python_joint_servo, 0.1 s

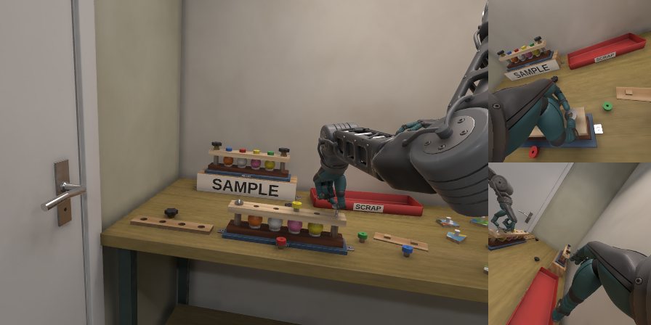R joints -29 2 30 139 72 -74 -54, 355 -261 1097, 38 32 -87, 67 55 50, 96, tips 15 -12 123, 21 106 124, 4 106 125, -13 107 122. L joints -13 52 -18 126 51 -56 7, 356 204 969, -18 -13 -97, -83 55 8, 10, tips 17 -29 107, 18 -63 108, 6 -45 62, -10 -43 56. Torso joints 527. Base. Camera -74 962 1263, 70 -68 -22, -68 -73 6
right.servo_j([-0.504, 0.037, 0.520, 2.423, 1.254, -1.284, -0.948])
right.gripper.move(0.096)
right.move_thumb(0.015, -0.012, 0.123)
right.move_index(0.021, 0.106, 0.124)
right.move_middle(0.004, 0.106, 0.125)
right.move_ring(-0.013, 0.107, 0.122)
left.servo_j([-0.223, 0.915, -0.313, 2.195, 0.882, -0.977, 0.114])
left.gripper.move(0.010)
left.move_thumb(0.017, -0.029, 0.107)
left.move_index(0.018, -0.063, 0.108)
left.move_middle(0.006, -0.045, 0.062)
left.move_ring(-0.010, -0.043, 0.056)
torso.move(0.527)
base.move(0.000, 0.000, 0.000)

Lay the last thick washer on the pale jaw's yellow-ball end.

left.servo_j([-0.227, 0.914, -0.313, 2.195, 0.880, -0.973, 0.114])
left.gripper.move(0.000)
left.move_thumb(0.018, -0.035, 0.104)
left.move_index(0.020, -0.054, 0.104)
left.move_ring(-0.010, -0.042, 0.057)
